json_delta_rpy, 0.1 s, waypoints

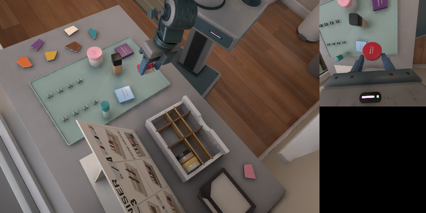R 522 61 130, 16 -16 -97, -93 29 -21, 53. Camera 904 291 721, -44 -18 -88, -60 78 14

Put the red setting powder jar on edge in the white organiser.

{"arm": {"position": {"x": 39.0, "y": 80.5, "z": 10.0}, "rotation": {"roll": 13.4, "pitch": -4.4, "yaw": 1.9}, "grip": 0.40}}
